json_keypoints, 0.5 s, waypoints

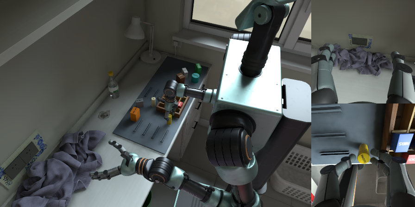R 360 -274 80, 0 0 -100, -12 -99 0, 33, tips 0 -25 145, 12 24 147, -12 24 147. L 481 247 393, 98 0 -19, 0 -100 0, 126, tips 0 75 145, 12 -74 147, -12 -74 147. Base. Camera 143 615 1210, 22 -63 -74, -95 -31 -1
{"right": {"points": [359.8, -274.0, 200.3, 363.3, -247.6, 80.3, 356.9, -299.8, 80.2], "thumb": [0.0, -25.3, 145.4], "index": [11.5, 24.5, 146.6], "middle": [-11.5, 24.3, 146.6]}, "left": {"points": [363.7, 247.7, 416.2, 481.3, 174.2, 393.4, 481.7, 320.3, 393.0], "thumb": [0.0, 75.1, 145.4], "index": [11.5, -74.1, 146.5], "middle": [-11.5, -74.1, 146.5]}, "base": [0.0, 0.0, 0.000]}

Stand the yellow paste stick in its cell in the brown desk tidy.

{"right": {"points": [359.4, -273.7, 204.0, 362.1, -255.2, 84.0, 357.6, -291.7, 83.9], "thumb": [0.0, -19.1, 145.4], "index": [11.5, 16.7, 146.6], "middle": [-11.5, 15.1, 146.6]}, "left": {"points": [363.6, 247.8, 416.2, 481.2, 174.4, 393.4, 481.5, 320.5, 393.0]}, "base": [0.0, -0.1, 0.000]}
